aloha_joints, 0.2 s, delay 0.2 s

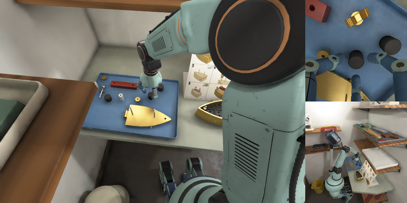R joints -21 19 104 -5 46 130, 429 167 53, 1 1 -100, -28 -96 -1, 46, tips 0 -31 147, 27 16 147, -27 15 146. Torso joints 162. Base. Head -7 59. Camera 48 202 597, 51 -6 -86, -11 -99 0
[-0.361, 0.331, 1.819, -0.094, 0.800, 2.275, 0.33, 0.000, -0.031, 0.147, 0.027, 0.016, 0.147, -0.027, 0.015, 0.146, 0.162, 0.000, 0.000, 0.000, -0.114, 1.029]

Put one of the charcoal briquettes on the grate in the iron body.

[-0.360, 0.357, 1.829, -0.097, 0.763, 2.278, 0.33, 0.000, -0.031, 0.146, 0.027, 0.016, 0.147, -0.027, 0.015, 0.147, 0.162, 0.000, 0.000, 0.000, -0.114, 1.028]
